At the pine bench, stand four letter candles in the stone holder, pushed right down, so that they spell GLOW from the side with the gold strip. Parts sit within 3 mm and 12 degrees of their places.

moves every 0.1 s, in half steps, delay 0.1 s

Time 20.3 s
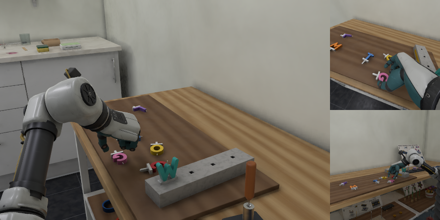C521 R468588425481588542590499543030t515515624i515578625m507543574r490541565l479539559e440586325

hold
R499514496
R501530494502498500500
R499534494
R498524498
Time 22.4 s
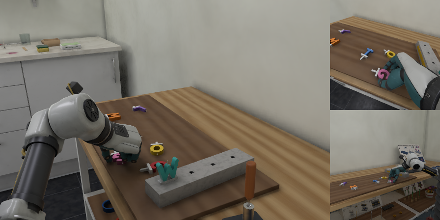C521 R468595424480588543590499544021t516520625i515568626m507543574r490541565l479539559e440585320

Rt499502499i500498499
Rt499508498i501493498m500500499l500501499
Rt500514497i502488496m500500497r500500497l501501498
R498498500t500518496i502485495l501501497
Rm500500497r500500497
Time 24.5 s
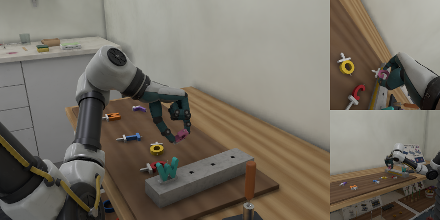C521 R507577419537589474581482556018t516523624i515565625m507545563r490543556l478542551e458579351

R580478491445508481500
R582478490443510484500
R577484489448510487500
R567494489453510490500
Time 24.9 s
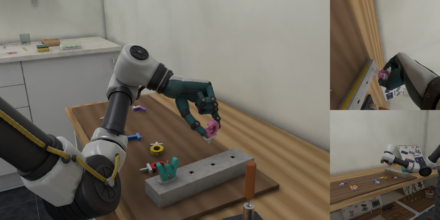C521 R524572416545567441583493555017t516523624i515565625m507545563r490543556l478542551e463573362

R547510492466508495500
R523524493483504498500
R505526497495500497500t501513497i502487496
R497516497t501508498i501492498l500500499
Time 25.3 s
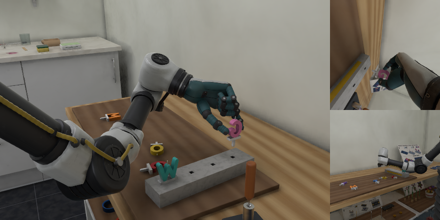C521 R535575414543548424586503551017t516523624i515565625m507545563r490543556l478542551e465570367

R498504498t501506499i501494499
Rm500499501l500500501
Rt500507499r500500501
hold
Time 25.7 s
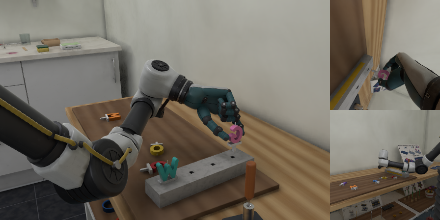C521 R535576413544548424586502551018t516522624i515566625m507544564r490543557l478542552e465570367

hold
R498498498
R496502499
R495508497
R495510497
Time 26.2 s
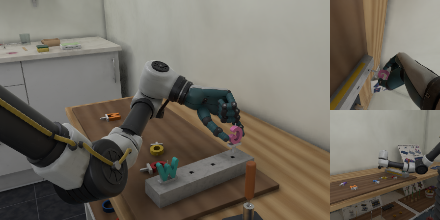C521 R534577413544548424586502551018t516522624i515566625m507544564r490543557l478542552e464570366

R497510497
R497508497
R497508497
R498508498
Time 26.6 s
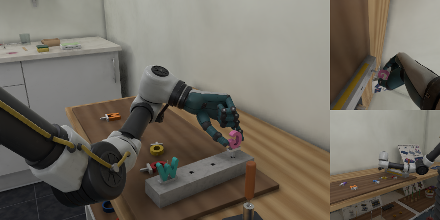C521 R534580413544548424586502551018t516522624i515566625m507544564r490543557l478542552e464571366

R498508500
R498508500
R498508498500500500500
R498508498
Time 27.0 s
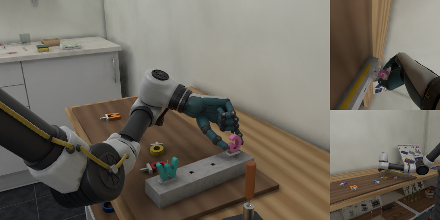C521 R534582413544548424586502551018t516522624i515566625m507544564r490543557l478542552e463571366

R498508498
R498508498
hold
R498500498
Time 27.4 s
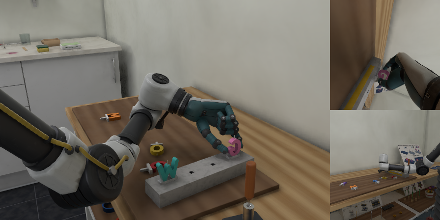C521 R534584413544548424586502551018t516522624i515566625m507544564r490543557l478542552e463572365

Rt501509499i502491498
Rt501510498i502489497
R498496498t501512498i502487497r500500499l501500499
Rm500501499
hold
Ri502488496
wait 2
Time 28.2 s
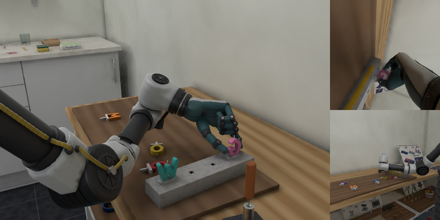C521 R534584413544548424586502551018t516523624i515565625m507545563r490543556l478542551e463572365

R498498498t501508498i501492498
R498500498t500502500i500498500
Rt500498500i500502500
R498496498t500496500i500503500
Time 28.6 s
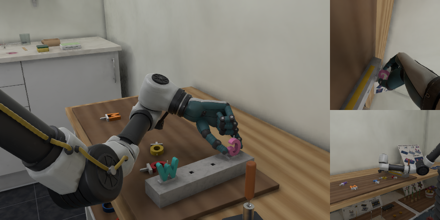C521 R534585413544548424586502551019t515522624i515566625m507545563r490543556l478542551e463572365

R493488506t500494500i500508500m500500501r500500501l500500501
R487476517t500496500m500499505r500499502l500498504
R477468536505498503500t500500499m500498507r500498506l500499503
R469466554510498506500t500502500m499498508r500499504l501498505
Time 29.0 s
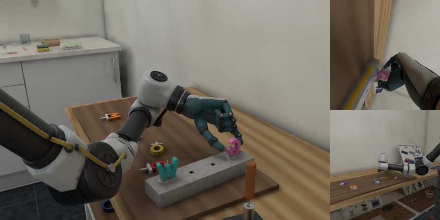C521 R532582417544549425586503552027t515517624i515574625m507544568r490542559l478540554e461571369

R458472572521494512500m499500506l500500503
R447482587531490518500r500500502l500500503
R438488601542488524500l500500502
R434492609547488527500m500500501r500500502
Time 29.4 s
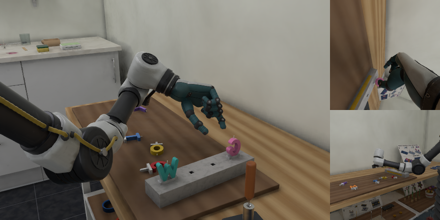C521 R524579432542564435583502556026t515519624i515575625m506544573r490541563l478540557e457568377

R432494613551488530500r500500502
R434496611550488530500l501500501
R436494608550490532500
R436496608550492532500r500499501
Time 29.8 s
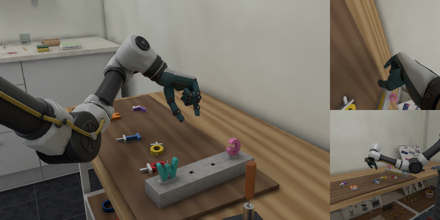C521 R511580455531588464578499563026t515519624i515575625m506543574r490541565l479539559e451564387

R432496609550494534500
R429496607549496536500r500499501
R427492608549496538500
R427492608548498541500
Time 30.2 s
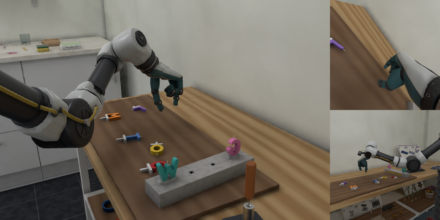C521 R497580479508600496576496564026t515519624i515575625m506543574r490540566l479540559e446559393

R427494608548498541500
R433500605544500542500
R444514590539502539500
R458528569531502530500
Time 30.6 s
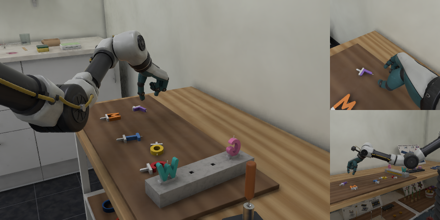C521 R480580504478593529577499564026t515519624i515575625m506543574r490540566l479540559e443552400

R477540536518502519500
R490540512
R500528498
R499514496
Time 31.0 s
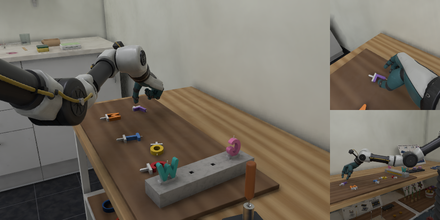C521 R477588509470588536578500563026t515519624i515575625m506543574r490540566l479540559e442551401

R499502496
hold
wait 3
R499496496
hold
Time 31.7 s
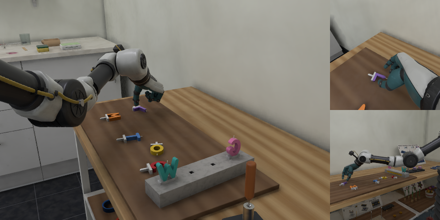C521 R477588509471588536578500563026t515519624i515575625m506543574r490540566l479540559e442551401

R499494496
hold
hold
hold
R499512496t500505500i500495500
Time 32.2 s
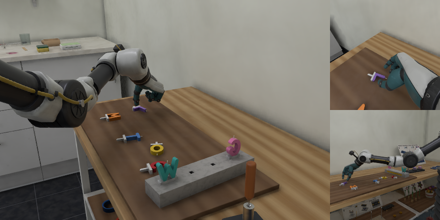C521 R478588509471588536578500563026t515519624i515575625m506543574r490540566l479540559e442551400

R499526494502500498500
R499530494t500505500i500495500
R498520498t500501500i500499500
R498512498t500505499i500494499r500500499
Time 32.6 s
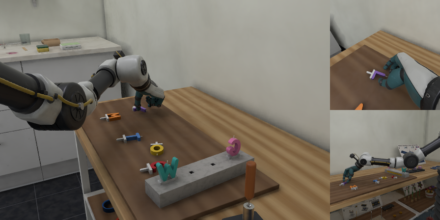C521 R478594508471589537578499563018t515524625i515570626m506543574r490540566l479540559e442552400

R498506498t500502500i500497500r500501500
Rt500505499i500495499
Rt500499500i500501500r500500501
Rt499500500i500501500
hold
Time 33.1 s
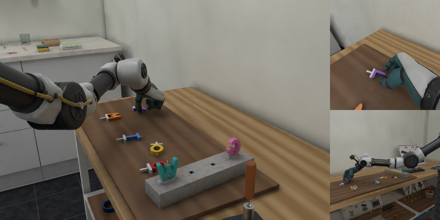C521 R478595508471589537578499563013t516527624i515567625m506544574r490540566l479540559e442552400

R497498497t499499501
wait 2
Rt499498500
hold
Rt499505500i499496500
Rt499504500
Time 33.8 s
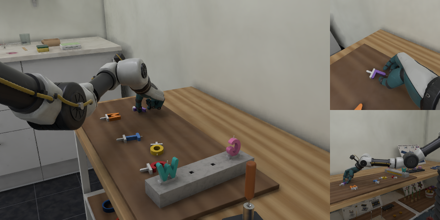C521 R478595508471588537578499563013t516527624i515567625m506544574r490540566l479540559e442552400

R495498497t499505500i500496500
R496498499500500500500t499505500i500495500
Rt499505500
Rt499505500i500495500
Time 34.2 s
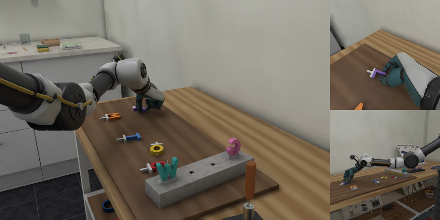C521 R478595508471589537578499563006t516532625i515562625m506544574r490540566l479540559e442553400

Rt499506499i500495500
Rt499506499i501495500
Rt499506500i501495500
Rt499504499i500496499r500500499
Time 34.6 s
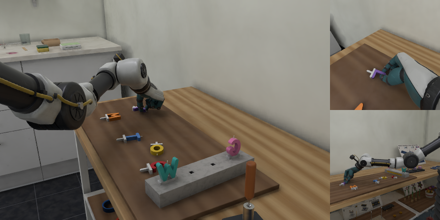C521 R478595508471588537578499563000t516536625i516557626m506544574r490540566l479540559e442552400

Rt500509496i501491496m500500498r500500497l500500498
Rt501515494i503485494m500500497
Rt501516494i503485494m500500497r500500497l500500497
Rt500514495i502488495m500500497r500500497
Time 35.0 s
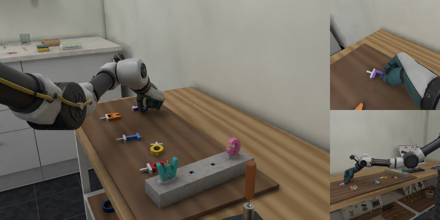C521 R478595508471589537578499563000t516537624i517556625m506544572r490540564l479540557e442552400

Rt501515494i502486494m500500497r500500497l501500498
R498496498m500500497r500500497l501501498
R498484498t500510497i501490497m500500497r500500497l500501498
R499470496t500505498i500494498m500500497l500500498
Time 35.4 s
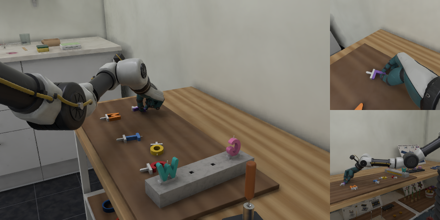C521 R478594508471589536578499563000t516538624i517556625m506544567r490540560l479540554e442553400

R504452489497498495500m500500497r500501498l500500498
R511446475492498490500t501506498m500501498l500501498
R524450450483496477500
R534460423473496469500t501508498r499501499
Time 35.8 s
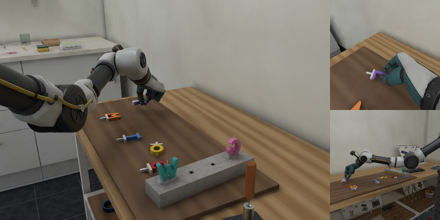C521 R479587505475591533577498564000t516537624i517556625m506545565r490541558l479541552e442553399

R543470405465498463500t502509497i501492497m500500499
R546476394462498459500t502511497i501490497r500501499
R548478393460498459500t502512496i502489496m500500499r500501499
R548476393459500462500t501513496i502487495m500500499
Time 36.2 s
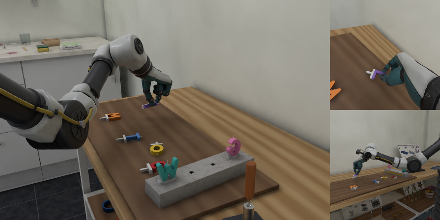C521 R489582485500599511575493566000t516538624i516556626m506545564r490542557l479541552e444560393

R550472391459504464500t502514495i503485494r500501499
R549472387457504464500t502515495i502486494
R546474383456506467500
R544476384456508469500
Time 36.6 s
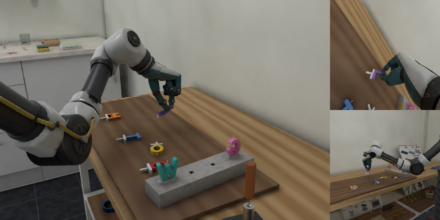C521 R500577463524596484574493567000t516538624i517556625m506545563r490543556l479541551e446565387

R544476384457508471500
R546474383457510472500
R546474383457512472500
R547474385458512474500
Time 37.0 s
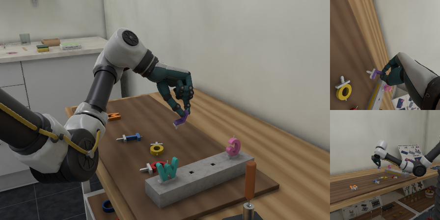C521 R511572436540579454578497563000t516538624i516556625m506545563r490543556l479541551e452570377

R549474385458514474500
R549474387460516476500
R543486398465514479500
R535500417469512482500
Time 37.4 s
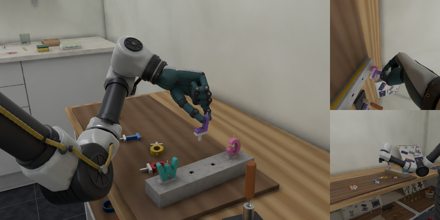C521 R520567416545559434583500556000t516538624i516556625m506545563r490543556l479541551e458572369

R521520444481508488500
R507530474490504494500t501509497i501490497l500501499
R498526492498502498500t501505498i501494498
R496512499l500500501
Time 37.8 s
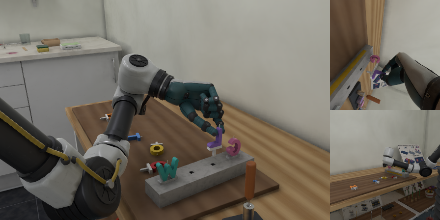C521 R524571406546548425585501553000t516538624i516556625m506545563r490543556l478542551e462574360

Rm500500501r500500501
R498500498
hold
hold
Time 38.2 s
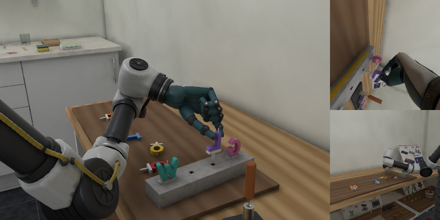C521 R524573406546548425585501552000t516537624i516556625m506545564r490543557l478542552e462575359

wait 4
R498496500
hold
hold
hold
R496498499500498500500
R496502499500494500500
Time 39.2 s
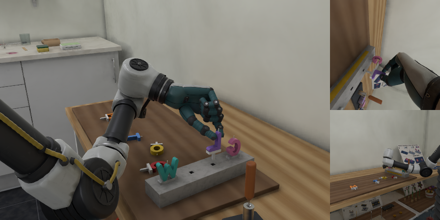C521 R524573407546548425585501552000t516537624i516556625m506545564r490543557l478542552e462575359

R494506499500490498500
R495508497500492498500
R495510497
R498508498
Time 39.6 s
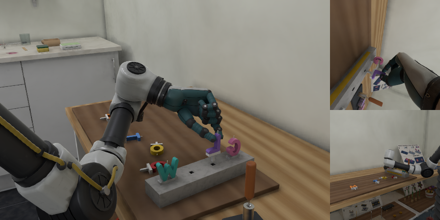C521 R523575407550548427583500556000t516537624i516556625m506545564r490543557l478542552e461576357

R498510498
R498510498
R498510498
R496508499
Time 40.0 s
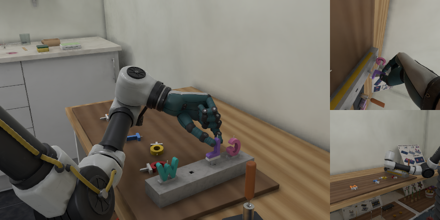C521 R523577407550548427583500556000t516537624i516556625m506545564r490543557l478542552e460577356

R495510497
R497510497
R498508498
R498504498
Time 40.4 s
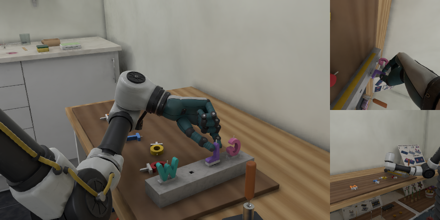C521 R523580406550548427583500556000t517537624i516556625m506545564r490543557l478542552e459577355

hold
R498500498t501507498i501492497
R498496498t501508498i501490497
Rm500500499r499500499l500500499
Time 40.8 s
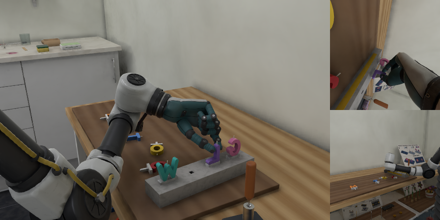C521 R523581407550548427583500556000t516538624i516556625m506545564r490543557l478542552e459577355

hold
Ri502490496
hold
hold
R498498498t501506498i501494498
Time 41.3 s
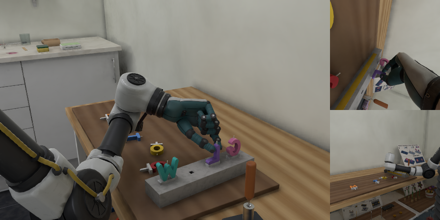C521 R523581407550548427583500556000t516538624i516556625m506545563r489543556l478542551e459577355

R498500498t500501500i500498500
Rt500498500i500501500
R498498498t500496500i499503500
R495490503t500494500i499506500m500500501r500500501l500500501
R490482512t500494500i499506500m500498504r500499502l501498503
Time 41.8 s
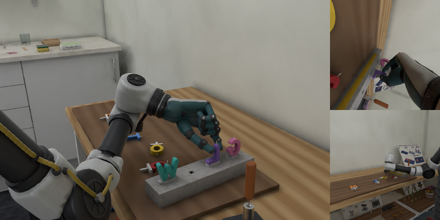C521 R523581407549548427583500556002t516535624i516559626m506545563r489543556l478542551e459577355

R483470524m500497505r500498506l500499503
R478466529m500499506r500499504l501498505
R479464525t499500500m500500505l500500503
R483470518r500500502l500500503
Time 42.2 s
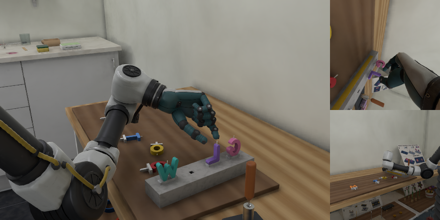C521 R520576412550548427583500556009t516530624i515564626m506542569r490541561l478540556e457577361

R492480508m500500502l500500502
Rm500500502r500500502
Rr500500502l501500501
Rm500501502r500500502l501500501
hold
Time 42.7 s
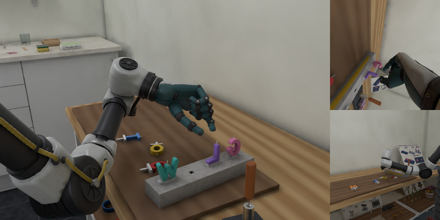C521 R519573413550548427583500556009t515530624i515564626m507542573r490541564l478540559e455576364

R496496499506500501500t500488500i500511500r500500501l500499501
R490498502515500503500t500486500i500513500r500499501
R485502507528502504500
R480504512538504504500
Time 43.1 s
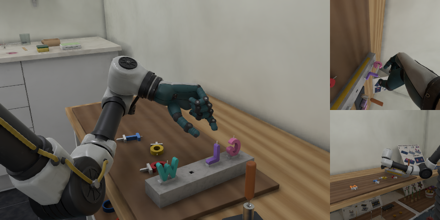C521 R518574414549553431583498556026t515519624i515575626m507543574r490540566l478539560e455576364

R477506515546506506500
R473506518551508509500
R469506519554510513500
R467504519556512512500
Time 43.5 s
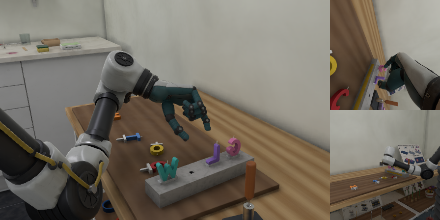C521 R512577419541578452586483548029t515516624i515577626m507543574r490540566l478539560e454577361

R468502521554512515500
R468502521553512517500
R468500521553512519500
R465498520551514520500
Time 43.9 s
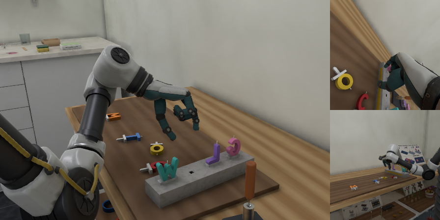C521 R506578424530593478591478535030t515516624i515577626m507543574r490540566l478539560e454578359

R461496519550514522500
R459496519550514524500
R459496519549516526500
R459498517547516529500
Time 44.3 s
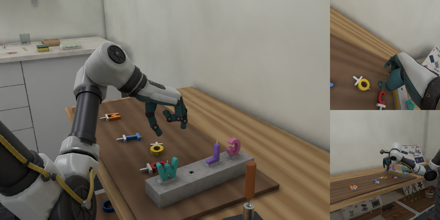C521 R499579429515598510597483519030t515516624i515577626m507543574r490540566l478539560e453580356

R460508515541516528500
R468524513534514523500
R475538509524508517500
R487542505
